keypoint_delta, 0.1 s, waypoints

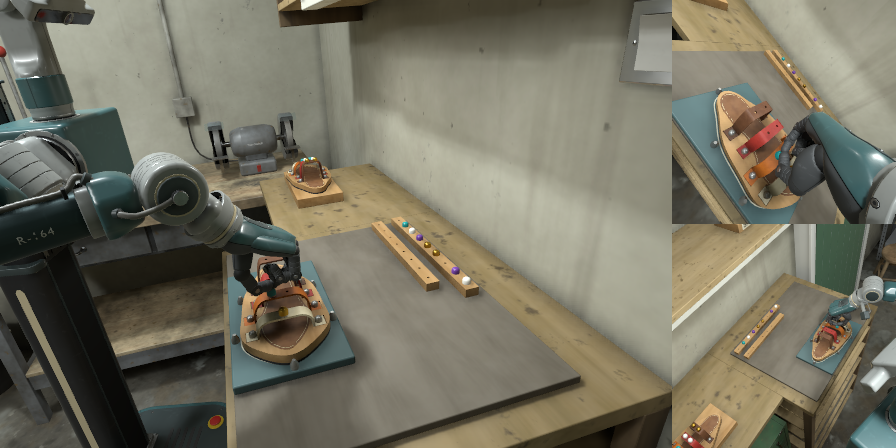R -120 328 500, 1 100 0, 80 -1 60, 0, tips 17 40 106, 19 52 108, 7 43 74, -10 40 66, -21 39 60. Base. Camera 415, -3 41 91, 100 8 0

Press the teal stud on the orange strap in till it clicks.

R500509499498501501499501501t500500498i500497498m500500497r500500497l501500497 B500500500
